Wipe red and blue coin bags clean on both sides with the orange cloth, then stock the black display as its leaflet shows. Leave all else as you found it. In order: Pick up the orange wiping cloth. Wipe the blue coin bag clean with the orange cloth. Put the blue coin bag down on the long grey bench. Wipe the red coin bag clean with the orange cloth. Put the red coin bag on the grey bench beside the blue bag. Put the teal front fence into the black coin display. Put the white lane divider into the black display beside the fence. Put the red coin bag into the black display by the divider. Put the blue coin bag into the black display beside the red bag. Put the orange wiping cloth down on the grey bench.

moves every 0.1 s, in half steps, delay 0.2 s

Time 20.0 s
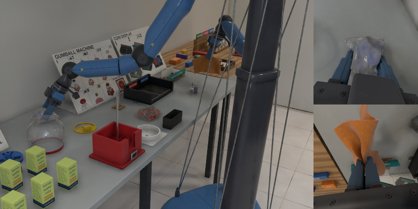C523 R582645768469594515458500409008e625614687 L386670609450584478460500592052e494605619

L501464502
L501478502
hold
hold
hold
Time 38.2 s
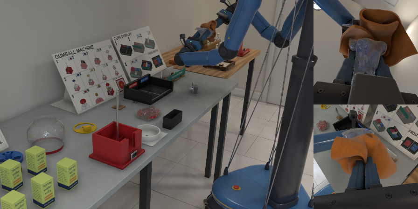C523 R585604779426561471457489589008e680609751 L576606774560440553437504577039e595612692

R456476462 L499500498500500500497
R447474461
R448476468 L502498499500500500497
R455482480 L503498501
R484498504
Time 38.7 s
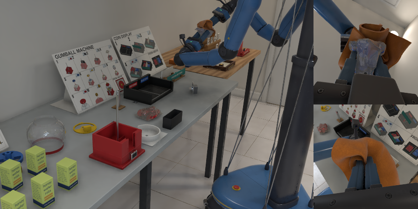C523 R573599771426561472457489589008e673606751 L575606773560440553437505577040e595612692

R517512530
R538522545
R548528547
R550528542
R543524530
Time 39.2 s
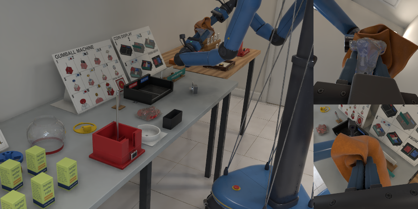C523 R577602778426560471457490589008e675607753 L575606774560440553437505577035e595612692

R511506506
R478490483
R458480467
R452476457
R454474452
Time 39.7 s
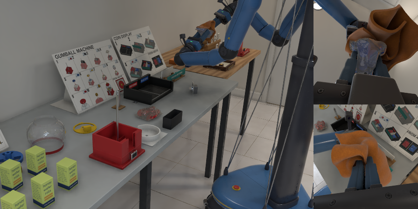C523 R578602778426561471457489589008e676607753 L575606773560440553437505577035e595612692

R464478454
R492492475
R523506499
R547518519
R558526535
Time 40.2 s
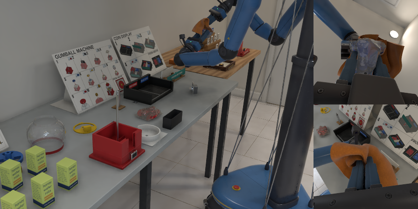C523 R573599770426561472457489590008e673607751 L575606773560440553437505577035e595612692

R557530544
R554526547
R553510549
R553492554
R555478555
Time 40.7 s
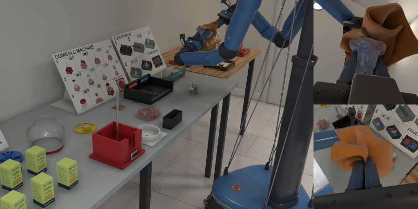C523 R588604782426561471457489590008e682609752 L575606773560440553437504577035e595612692

R556470552
R545474542
R530482531
R515490515
hold
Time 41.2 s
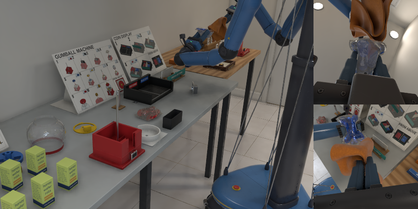C523 R601598795426561471457489590007e684608759 L576606774560440553437504577035e595612692

hold
hold
hold
hold
hold
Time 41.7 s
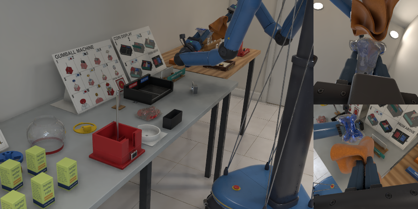C523 R601598795426561471457489589007e684608759 L575606773560440553437505577035e595612692

hold
hold
hold
hold
hold
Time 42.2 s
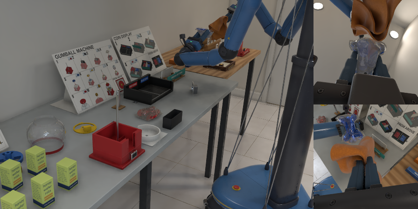C523 R601598795426561471457489589007e684608759 L575606773560440553437505577035e595612692

hold
hold
hold
hold
hold
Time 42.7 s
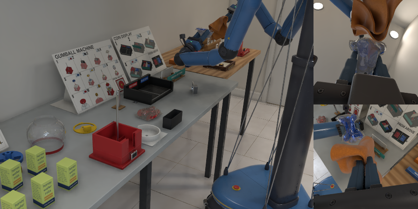C523 R601598795426561471457489589007e684608759 L575606773560440553437505577035e595612692

hold
hold
hold
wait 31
R504516498499496498500 L504506498502494510500
R505540496498490494500 L509518496506486526500
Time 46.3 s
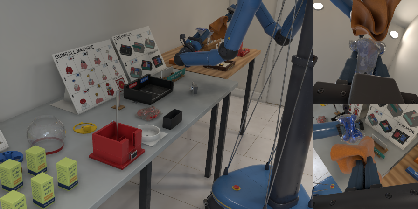C523 R601598795426561471457489589008e684608759 L575606773560440553437505577035e595612692

R510570492499484492500 L514532492512476545500
R514596488498476490500 L519544488516468560500
R517610484497472488500 L522552486519468572500
R520614481497470488500 L522556485521470578500
R520616475496470491500 L519558483523476581500
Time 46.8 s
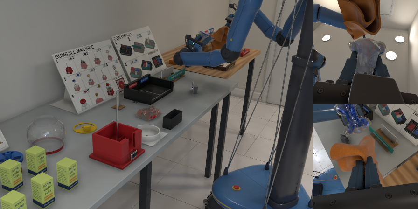C523 R604619793437565458441495580007e685609757 L580616771569464562428463559035e599614686

R517614469497470493500 L518560482524482583500
R512604460497470497500 L516560480524488585500
R506592456497472499500 L515558479524494585500
R503566464498478501500 L512558478522502584500
R500540474498484501500 L511558474520508585500
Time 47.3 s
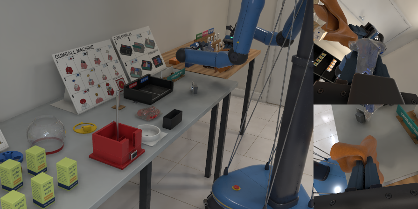C523 R608650783455566440421501561007e684609756 L584633766571506570475409533035e607616679

R499518487500492500500 L510558472520514585500
L510558472519520583500
R502498499 L510556472517528582500
L511556474515534583500
L512554478513538579500
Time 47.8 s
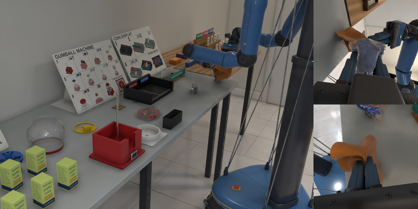C523 R608655780459566437417500555007e683609756 L587649758560547565553416512035e616616673

R500500500500498500500 L512552482512542575500
L512550488511548573500
L515548494509552570500
L514546498510550561500
L513546501507542549500
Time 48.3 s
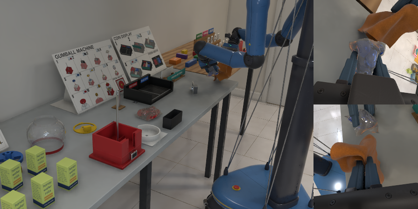C523 R608655780459566437416500555007e683609756 L590664754538577551592474470035e622615665

L509548501505528533500
L505548502502514516500
L503544501500506506500
L500536500
L498524501
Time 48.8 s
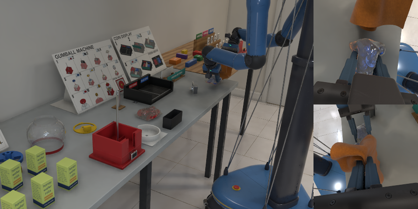C523 R608655780459566437416500555007e683609756 L593677755528584546585500448035e621615663

L500512500
L501504497
hold
hold
L500500500
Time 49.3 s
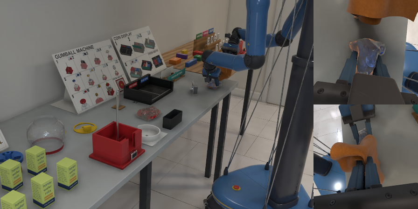C523 R608655780459566437416500555007e683609756 L593681755528584546586500448035e621615663

hold
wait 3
R493512488
R485526474
R476542458
R469554450501498502500
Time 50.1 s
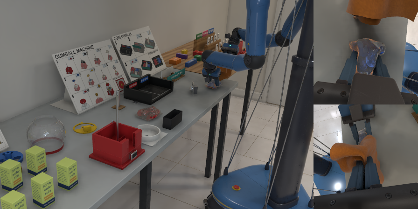C523 R606657778459565437416501555007e683609755 L593681755528584546586500448035e621615664

R470560449
R471556456
R464540470
R456522482
R459504474
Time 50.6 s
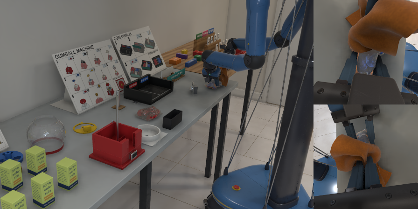C523 R598672765459565436416500554007e678608753 L593681755528584546586500448035e621615664

R471490460
R503488451 L501498502502500499500
R537494452
R551506477
R549518508
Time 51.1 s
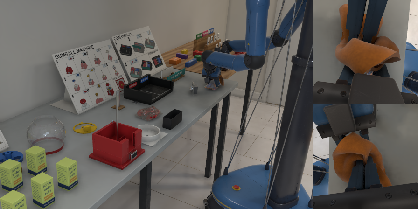C523 R593671758458566438416499555007e681610748 L592682754528584546586499449035e621615663

R518518534
R483514544
R457504527 L498500501
R447492498
R472486468
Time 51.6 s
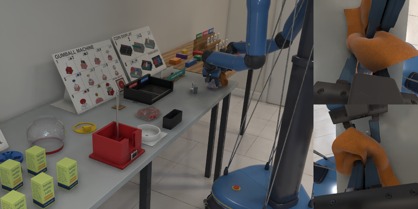C523 R597674763459565436416500554007e677607753 L593681755528584546586500448035e621615663

R502486452
R534492458
R553502476
R544514508
R521518535
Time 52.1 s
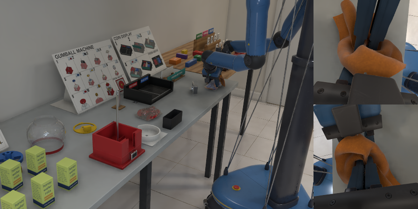C523 R595671756458566438416499555007e683611747 L593681754528584546586500448035e621615663

R486514540
R457504531
R452492500
R466484471
R501486456
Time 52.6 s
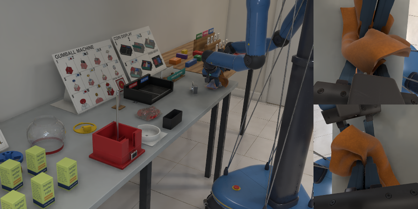C523 R593674764459565436416500554007e675606754 L592681755528584546586500448035e621615663

R534492456
R550504479
R549512508
R522516532
R488514544
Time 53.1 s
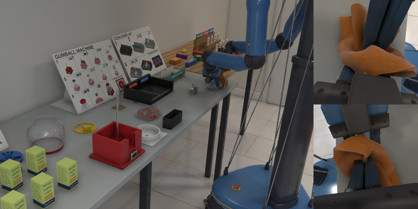C523 R598672757458566437416499555007e683611747 L593681754528584546586500448035e621615663

R460502529
R450494504
R468486474
R496484454
R531492459
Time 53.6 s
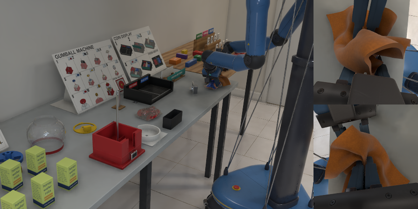C523 R591673762459565436416500554007e675607753 L592681755528584546586500448035e621615663

R551502477
R546512507
R526518532
R490514543
R459504537
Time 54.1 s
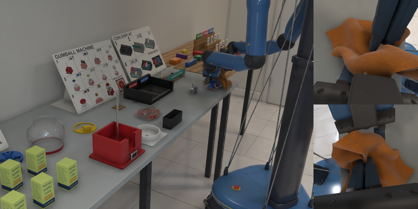C523 R599673758458565437416499555007e683611748 L593681754528584546586500448035e621615663

R451492507
R461486475
R495486457
R529490455
R548502476
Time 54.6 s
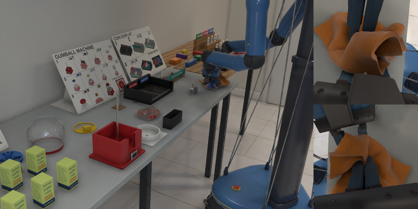C523 R590672760459566437416500554007e676608751 L592681754528584546586500448035e621615663

R552512505
R526516531
R491514547
R463504535
R448494511
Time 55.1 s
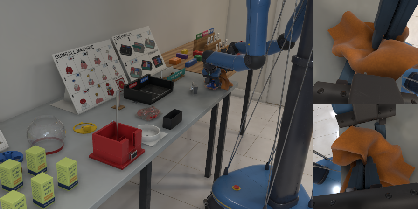C523 R599674760458565436416500554007e680609751 L593681754528584546586500448035e621615663

R465486478
R492484454
R525492455
R549500471
R549510503
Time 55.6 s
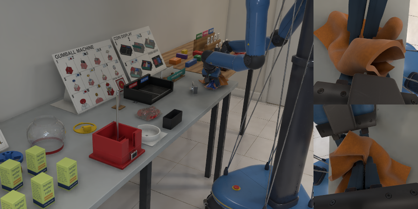C523 R592672758459566437416500554007e679609749 L592681754528584546586500448035e621615663

R533516534
R509506548
R495486550
R502462547
R519444546
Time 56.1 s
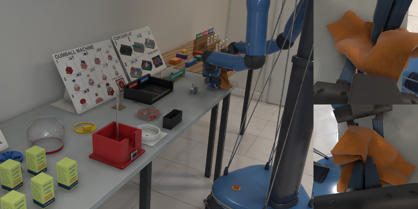C523 R600673763459565436416500554007e681609751 L593681755528584546586500448035e621615663

R529438549
R532442552
R527454543
R517468530
R507482517
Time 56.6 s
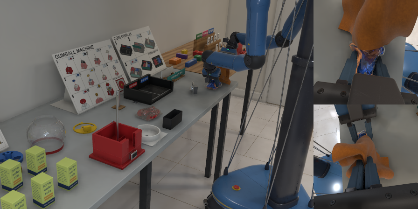C523 R606658777458565437416499555007e683609755 L593681754528584546586500448035e621615663

hold
hold
hold
hold
R500500500500500500500
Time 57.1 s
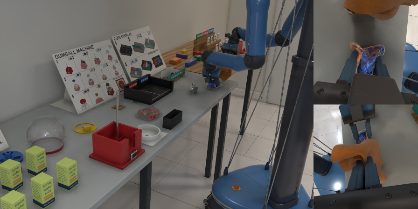C523 R607655780459565437416500554007e683608756 L593681754528584546586500448035e621615663

hold
hold
hold
hold
hold
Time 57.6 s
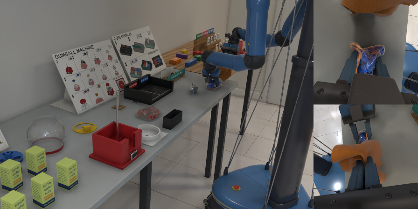C523 R607655780459565437416500555007e683608756 L593681754528584546586500448035e621615663

hold
hold
hold
L500500500500500500540
L500500500500500500540
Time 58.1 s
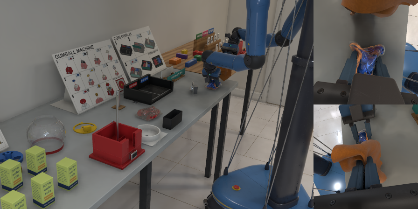C523 R607655780459565437416500555007e683608756 L593681754528584546586500448035e621615663

L501500502500500500540
L501500502500500500540
L500500500500500500540
L500500500500500500532
hold
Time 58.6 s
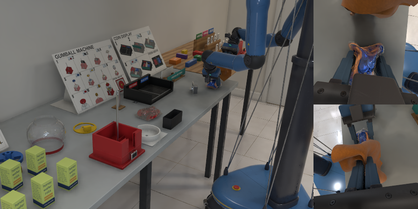C523 R607655780459565437416500555007e683608756 L593681755528584546586500448063e621615664

hold
hold
L498494496
L497488493
L493474488
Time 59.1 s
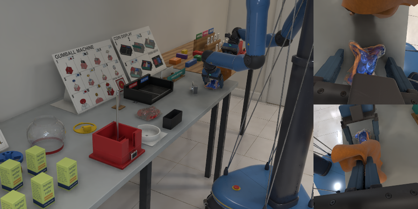C523 R607655780459565437416500555007e683608756 L593681755528584546586500448088e621615663

L488456481
L486440476
L484432472
L486442478
L491458484
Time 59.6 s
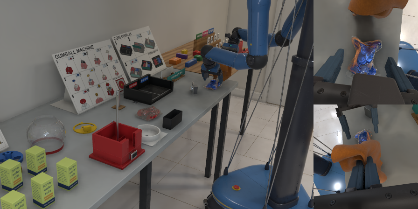C523 R607655780459565437416500555007e683608756 L589670750528584546586500448088e625614661

L496476491
L498490496
hold
hold
R500484504501498502500 L484494492494490500506
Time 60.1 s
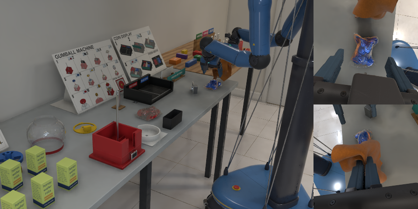C523 R607655780459565437416500555007e683608756 L588661746528584546586500448088e626614661

R498466512500498506500 L463484483487478501500
R496444521500496511500 L435474468479462502500
R494432526499494513500 L411468452472446501500
R494440522499494513500 L401472439469432498500
R495458513499496509500 L403478432467422499500
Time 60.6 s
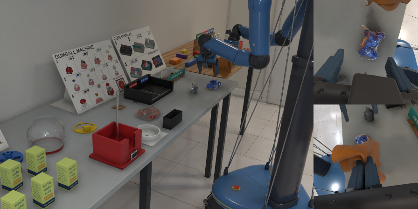C523 R607646783456563436415495553007e682607759 L577657741517590541595496469094e625615665

R498478505 L407484426470416500500
L411492422473414498500
R502500499501500502500 L420498421477412501500
R500500500 L423502419480412504500
L428504415483412505500
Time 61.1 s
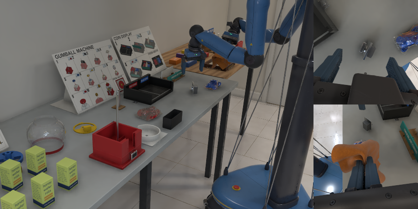C523 R606638786454561435415491552007e682607761 L551653722496598520589495546094e620616671

L432502414486410508500
L433504411488410514500
L436506408490412517500
L437504405491414521500
L439508400493414525500
